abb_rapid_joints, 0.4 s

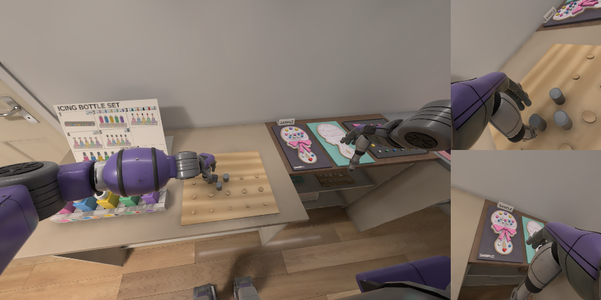R joints 110 104 -111 127 50 -64 61, 332 -450 1062, 0 0 -100, 88 -48 0, 96, tips 15 -12 123, 21 106 124, 4 106 125, -13 107 122. L joints 71 30 -98 102 26 -57 69, 432 2 894, 0 0 -100, -91 41 0, 37, tips 15 -21 124, 24 -72 125, 6 -73 125, -10 -40 66. Torso joints 536. Base. Camera 85 -12 1429, 65 -10 -75, -15 -99 0
T_ROB_R: MoveAbsJ [110.3,104.3,-111.0,127.0,50.2,-63.9,61.5], vmax, fine, tool0;
T_ROB_R: g_MoveTo 96.0;
T_ROB_R: Set_thumb [15.0,-12.1,123.1];
T_ROB_R: Set_index [21.1,105.7,124.2];
T_ROB_R: Set_middle [4.0,106.3,125.3];
T_ROB_R: Set_ring [-12.5,106.7,121.6];
T_ROB_L: MoveAbsJ [71.4,29.5,-98.4,102.1,26.3,-56.8,68.9], vmax, fine, tool0;
T_ROB_L: g_MoveTo 36.5;
T_ROB_L: Set_thumb [15.2,-20.9,124.4];
T_ROB_L: Set_index [24.0,-72.2,125.5];
T_ROB_L: Set_middle [6.5,-72.6,125.4];
T_ROB_L: Set_ring [-9.9,-39.9,66.1];
Set_torso [536.4];
Set_base [0.0,0.0,0.0];

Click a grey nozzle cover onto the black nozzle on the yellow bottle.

T_ROB_R: Set_thumb [14.9,-12.0,123.1];
T_ROB_L: MoveAbsJ [69.0,28.8,-98.6,99.1,23.9,-54.6,69.1], vmax, fine, tool0;
T_ROB_L: g_MoveTo 36.4;
T_ROB_L: Set_thumb [15.2,-20.2,124.4];
T_ROB_L: Set_index [24.0,-71.7,125.5];
T_ROB_L: Set_middle [6.5,-72.7,125.4];
T_ROB_L: Set_ring [-9.9,-39.9,66.2];
Set_base [0.0,-0.1,0.0];
